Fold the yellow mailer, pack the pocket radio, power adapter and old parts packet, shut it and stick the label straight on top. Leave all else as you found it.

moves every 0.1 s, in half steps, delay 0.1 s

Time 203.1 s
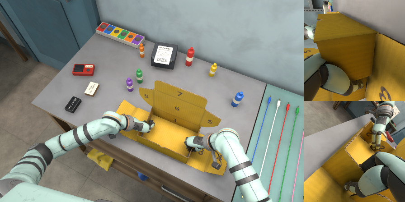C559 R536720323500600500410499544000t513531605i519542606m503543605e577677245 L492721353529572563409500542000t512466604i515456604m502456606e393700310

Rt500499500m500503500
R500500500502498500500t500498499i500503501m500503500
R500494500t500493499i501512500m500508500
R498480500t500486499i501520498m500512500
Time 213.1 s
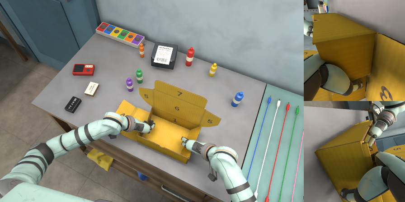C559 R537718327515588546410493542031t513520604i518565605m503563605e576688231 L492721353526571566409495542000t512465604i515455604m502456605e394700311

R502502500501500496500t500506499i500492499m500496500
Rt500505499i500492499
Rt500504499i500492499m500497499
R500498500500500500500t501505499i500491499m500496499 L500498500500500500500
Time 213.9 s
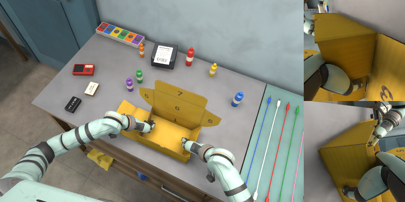C559 R537718327518586548409496542022t513525603i518560605m503559605e576688231 L492721353526572565409494542000t512465604i515455604m502456606e394699311

Rt501515495i500487497m501494498
R501502498501500496500t502516495i500486497m501493498
R505508497504500491500t502515496i500487497
R505510497506500490500
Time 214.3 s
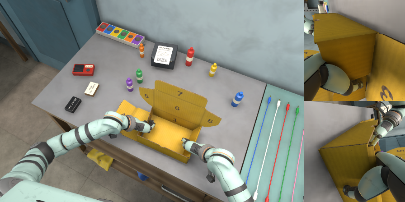C559 R538719327520585548409497542018t513527603i518558605m504557605e576689230 L492721353526571565409494542000t512465604i515455604m502456606e394699311

R503510497504500493500t502514495i499487496m500494498
R500510500t503515494i499486495m500493497
R500510500t504517493i499484495m500491497
R500510500502500500500t504518493
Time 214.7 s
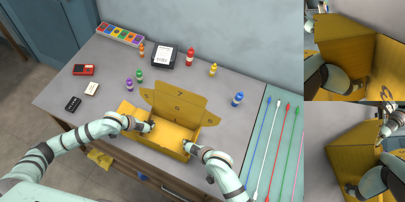C559 R538720327523583550409500542013t512530602i517555604m504555604e576689230 L492721353526572565409494542000t512465604i515455604m502456606e394699311

R500508500502500500500t504518493
Rt505519492
hold
hold
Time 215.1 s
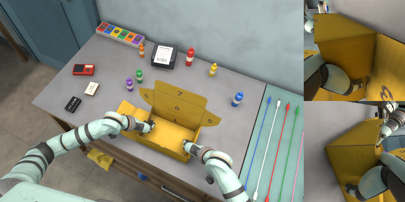C559 R538720327524583550410500543011t512530602i517554604m504553604e576689230 L492721353526572565409494542000t512465604i515455604m502456606e394699311

L500500500501500498500t502483493i502511495m502507496
L498500500501500496500t501494498i501504499m501502499
L498500500499500494500t500501500i499500500m500499500
L498500500498500492500t500501500i498499500m499499500
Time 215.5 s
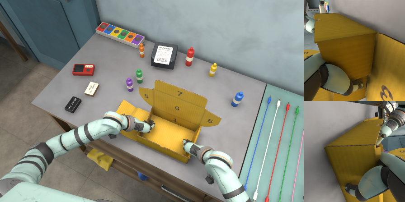C559 R538720327524583550410500543010t512530602i517554604m504553604e576689230 L492720353527572564409497542000t512467604i516454605m502455606e394699311

Lt500502500i499498500m499498500
L500496500501500496500t500502500i499497500m499498500
L500486500t500505500i500494500m500493500
L500470500500502498500t501512500i501488500m501489499
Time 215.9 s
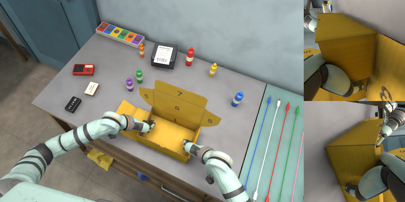C559 R538720327524583550410500543010t512530602i517554604m504553604e576689230 L492719353529571564409499541006t512470604i514451605m501452606e393700311

L493436498487502505500t501518500i502483501m502488499
L487410497470500512500t501519500i502480500m501486499
L481404499456500520500t500517500i502482500m501484500
L466416505446502524500i501490500m501485500
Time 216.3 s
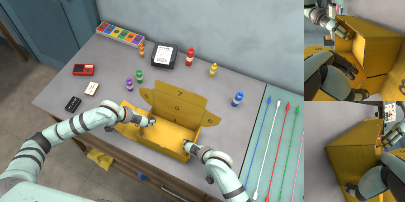C559 R538720327524583550410500543010t512530602i517554604m504553604e576689230 L489704352523585548409500542043t512489604i517431605m503436605e393686323

Rt506519492 L428452527437504518500t500506500i501496500e479426540
L393488548432504507500e459456510
R498508500 L379508558439504497500e453474495
L384518557452504492500e466484494
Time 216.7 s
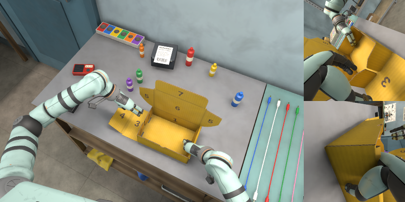C559 R538720327524583550410500543010t512531602i517553604m504553604e576689229 L469700360517598505410514542056t512495604i517427605m504427605e386675327

L421530539472504495500e484500494
L463540518
L485550506
L496556501
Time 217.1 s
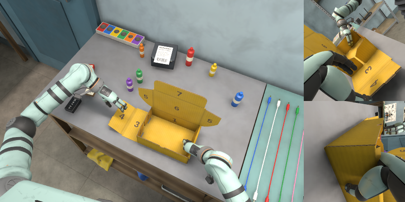C559 R538720327524583550410500543010t512531602i517553604m504553604e576690229 L458708365520598492412521542056t512495604i517427605m504426605e384677325

L509562496
Rt507519492 L522562490
L543540481499498496500
L557516473497500495500
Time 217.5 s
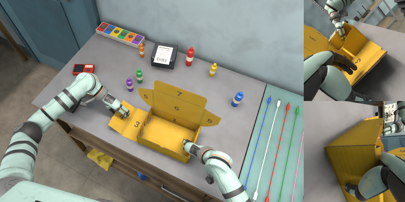C559 R538720327524583550410500543010t512531602i517553604m504553604e576690230 L463721363521597492412522541056t512495604i517427605m504426605e388684323

L562500469496500493500
L558496470496500491500
L542486479496500491500t501497500
L524480488496500491500
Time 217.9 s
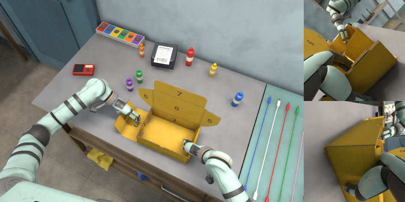C559 R538720327524583550410500543010t512530602i517553604m504553604e576690230 L474720357526596488413529541057t513496604i517427605m504426605e393687323

L513468495497500488500
L507460496495500489500t500498501
L507456494496500493500
L513456493
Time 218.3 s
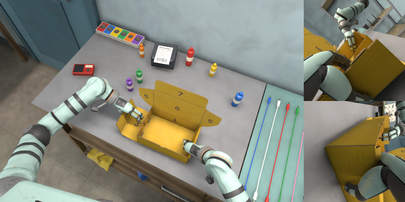C559 R538720327524583550409500543009t512531602i517552604m504552604e576690229 L476712356533593486415536540059t513498604i517427605m504426605e392686323

L518454491499500498500
L522452488499500496500t500493500
L529450484t500490500
Rt507520491i500491497m500497499 L539450482t500487501
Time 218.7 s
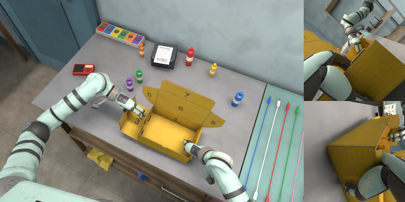C559 R539720326524583551409500542007t513530602i517550603m504550603e576690229 L480702354534593486416537540064t513502604i517427605m504426605e393682326

Rm500498500 L546458478t500486501
Rm500499500 L547466475t500487500
L547474475
L549484475
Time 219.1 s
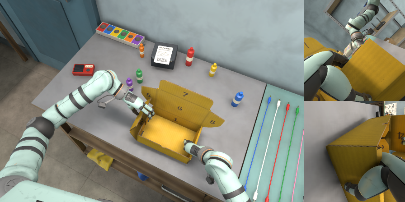C559 R539720327524583550410501543006t513531602i518549603m504550603e576690229 L491695349534593486416537540052t513490605i517427605m504426605e399680329

L551492474t500497500
Rt506522491i499490497m500495499 L550496477t500499500
L531498484t499500500
L505498497t500499500
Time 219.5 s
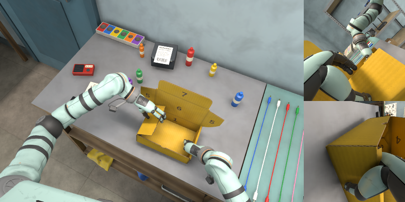C559 R539720327524583550410501543005t513531603i517549604m503549604e576690229 L500694345534593486416537540053t513492604i517427605m504426605e405681330

L467490515
Rt506522489 L432482532t500501500
L406480543
L389484549t500502500
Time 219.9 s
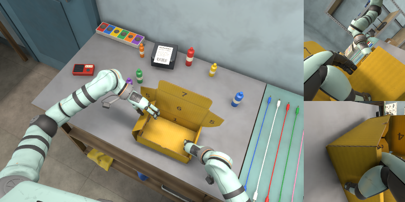C559 R539720326524583550410501543004t513532602i517549604m503549604e576690229 L487691351535593486416537539053t513492604i518427605m504426605e396678329

L377494552t500503500
L375506553
L391520549497500497500
L413528539497500495500
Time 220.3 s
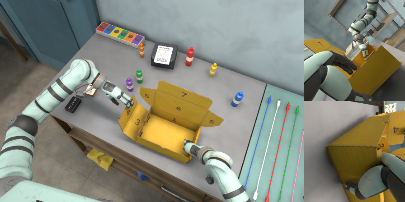C559 R539720327524583550410500543004t513532602i517549604m503549604e576690229 L462692362536592485417539539055t512494604i518427605m504426605e383675326

L450520521
L483506506
hold
hold
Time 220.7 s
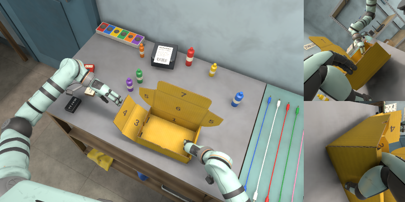C559 R538720327524583550409500543004t513532602i517549604m503549604e576690229 L456695365538591484417541539055t512494604i518427605m504426605e381675325

hold
hold
hold
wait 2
R498504500499500496500
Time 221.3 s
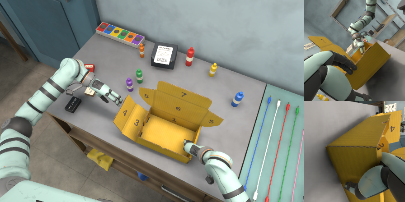C559 R538720327524583550409500542004t513532602i517549604m503549604e576690229 L456695365537591484417540539055t512494604i518427605m504426605e380675325

R498504500496500491500 L497502497500500498500
R496504501495498489500 L475530492497496495500
R498504500497498488500 L459558486496492491500
R498504500498500492500 L483562482496492491500
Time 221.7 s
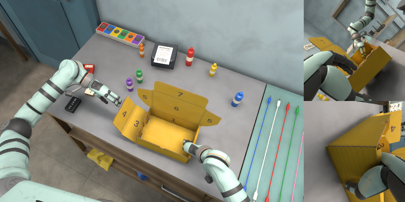C559 R538720327529583548410508542004t513533602i517549604m503549604e576689232 L452699364540590484418543536055t512494604i518427605m504426605e377679321

R500504500 L516550483
L539522482499500498500
L546496480
Rt505520491 L548484479
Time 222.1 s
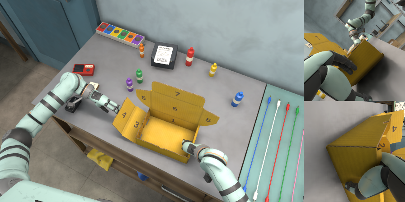C559 R538720327532582547410510542004t513533602i517549604m503550604e576689233 L456708360544588483419547534055t512494604i518427605m504426605e379685318

L550484479
L556482475
L559480474
L565484473499500496500
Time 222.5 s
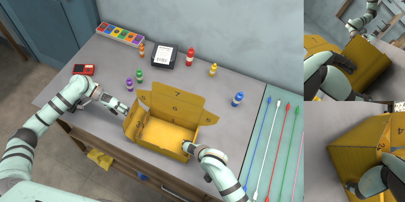C559 R538720327532582547410510542004t513533602i517549604m503550604e576689233 L468705355544588483418547534055t512494604i518427605m504426605e384686320

L567488472498500492500
L565498471495500489500
L559508474495500487500
L548514479495500489500
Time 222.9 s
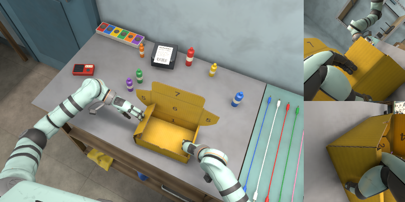C559 R538720327532582547410510542004t513533602i517549604m503550604e575689233 L482703350549585481422553533055t512494604i517428605m504426605e392691319

L539518482498500492500i500498500
L529516486499500496500i500499500
L520512491m500499501
L511506495
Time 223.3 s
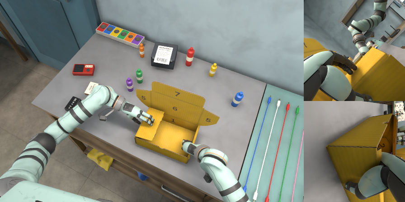C559 R538720327532582547410510542004t513533602i517549604m503550604e575689233 L490707346553582479425558532056t512494604i518426605m504426605e397694318

hold
hold
L503504497505498505500t500495500i500503500m500501500
L503512497511496510500t500492500i500505500m500503500
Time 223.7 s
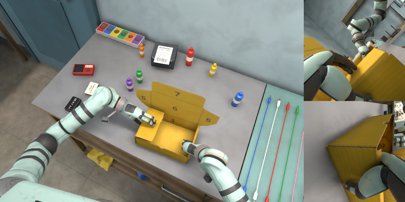C559 R538720327532582547410510542004t513533602i517549604m503550604e576689233 L491708346553582480424557532057t513495604i518426605m504425605e397694318

L503516497516494514500
L503520495521492517500t501492500i500505500
L503520495523492517500t501494500
L501518496524492514500
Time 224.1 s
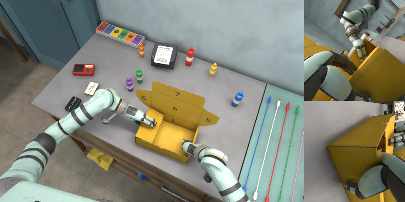C559 R538720327532582547410510542004t513533602i517549604m503550604e575689233 L491711346544589493417544534050t512491604i518430605m504428605e395694318

L499516496526492512500t501493500i500504500m500503500
L497514497526492512500i500504500
L497512497525494510500t500494500i500505500m500504500
L497510497523494510500t500495500i500505500m500504500
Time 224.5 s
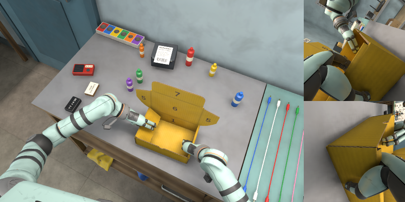C559 R538720327531582547410510542004t513533602i517549604m503550604e575689233 L490715346536592513412529536043t513487604i518433605m504430605e392694317

L496508499523494510500t500495500i500506500
L496508499523496510500t500494499i500506499m500504499e499508490
L495508497523498509500t501492499i500506499m500504499
L495508497523498509500t501491498i500507499m500505499
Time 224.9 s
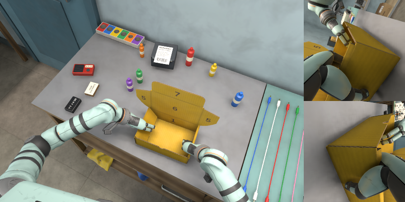C559 R538720327531582547410510542004t513533602i517549604m503550604e575688233 L489717347528591531409516537033t513481604i517437605m504435605e391695315

L496508499523498509500t501492498i500507499m500505499
L496508499523498509500t501493498i500508499
L497510503520498507500t501493499i500509499m500504500
L497512505516500506500t501492499i500510499m500503500
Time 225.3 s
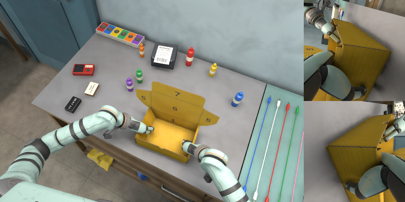C559 R538720327531582547410510542004t513533602i517550604m503550604e575688233 L488718347523586546407504538023t513476603i517440604m504440604e391697313

L497512505511500503500t501492499i500511499m500503500
L499510502506500500500t501491498i500511498m500504500
L500510502t501489497i500512497m500505499
L500510502502500500500t501487496i500512497
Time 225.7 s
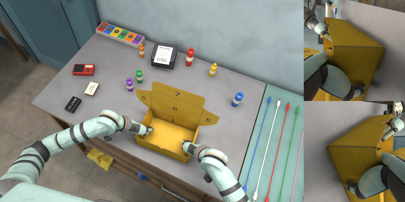C559 R538720327531582547410510542004t513533602i517550604m503550604e575688233 L488720347521583552407500538017t513473603i517444605m504444604e391698312

Lt502485495m500504499
Lt502484495i499511497
Lt503482494i499511496m500503499
Lt503481493i499512496m500504499
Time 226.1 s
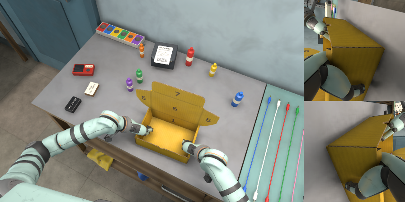C559 R538720327532582547410510542004t513533602i517550604m503550604e575688233 L488720347521583552407500537013t512473603i517447604m504447604e391698312

Lt503480493i500512496
L500504502t503479492i500513496m500504499
L502500501t504478491i500513495
L502500501
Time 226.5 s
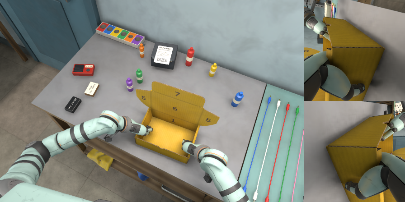C559 R538720327532582547410510542004t513533602i517550604m503550604e575688233 L487720347520583552407500537012t512472603i518448604m504448604e391698312

L504500501
hold
hold
hold
R498508500501496506500t505522489i500489496m500493497 L504506499t503476489i499514494m500504498
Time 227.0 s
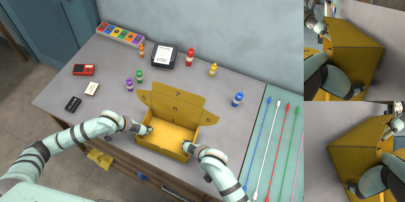C559 R538720327532582547410510542004t513533602i517549604m503550604e575688233 L488720347521582553407500537011t513472603i518448604m504448604e391698312

R495510503505494511500 L506512499
R493514504505494513500t506523488m500494497 L506518499
R493520504505492513500t506523488i500491496m500496498 L508522498m500504498
R493522506504494509500t504524489i500488495m501496498 L508526498m500503499
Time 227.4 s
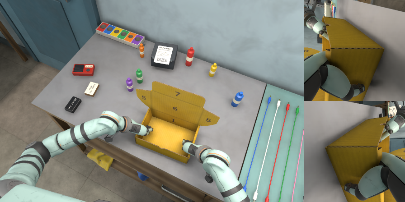C559 R537720327524583550408503539004t512529603i517546603m503546603e575689231 L488720347520583553407499536009t511473603i517452603m504451602e392698312

R495526505 L508528500
R495528505i499491495 L508530500
L509530502i500507497
R498528507
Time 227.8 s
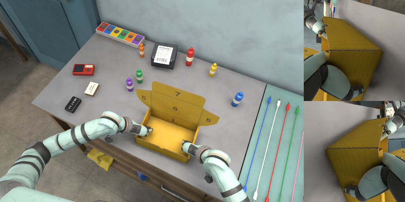C559 R537721327523584550408502540004t510527604i518543602m504545602e575689232 L488721347519583552407499536006t509474603i517457601m504453602e393698312

Rt506527488
hold
hold
hold
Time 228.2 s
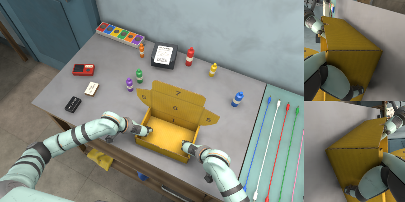C559 R537721327523584549408502540004t510527604i517543602m504544602e575689232 L488721347519583552407499536007t508474603i517457601m504453602e393698312

hold
R498528507 L507528504
R498532507 L507530504
R498534507t506527489i500493497 L509534504t507475490
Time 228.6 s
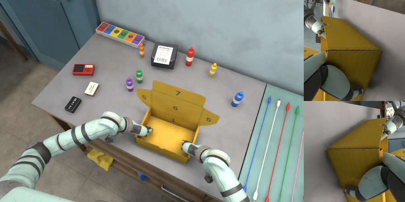C559 R536721327523584549408502540004t509527604i517543602m504544602e575689232 L488721347519583552407498536007t508474603i517457601m504453602e393698312

R500536506t506526489i500494497 L509536504503506495500i500504498
L508536506
hold
Li499503499
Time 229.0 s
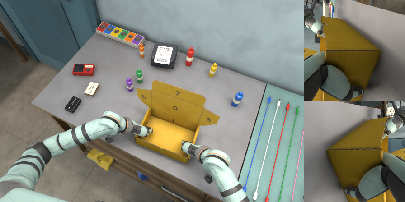C559 R536722327523584548408502540004t508526604i518543602m504544602e575689232 L488722347518584552407498536007t508474603i518458601m504453602e393698312

hold
hold
Lt507475490m500499500
R500532508
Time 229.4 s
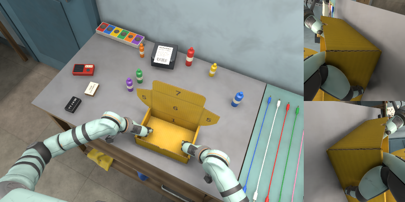C559 R536722327523584548408502540005t508526604i517543602m504544602e575689232 L488722347518584551407498536007t508474603i517458601m504453602e393698312

hold
L508532506
hold
R500528506t503514496i500497499m500500499 L507530504t504487496i500502499
R499522504t500501500i500500501m500501500 L505524503t500499500i500501500
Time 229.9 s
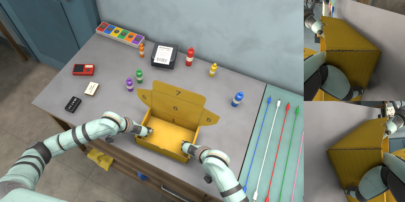C559 R536722327523584549408502540005t508526604i518543602m504544602e575689232 L488722346518584551407498536007t508474603i517458601m504452602e393698312

R500514502t500499500i500501500 L502516501t500501500i500499500m500499500
R502502500t500499500i500502500m500502501 L498504500t500501500i500498500m500498500
R501488498t501499500i500503500m500503501 L496492501t501501499i500497500m500497500
R501476498t500499499i500503500m500503500 L498478500t500501499i500496500m500496500e494502493
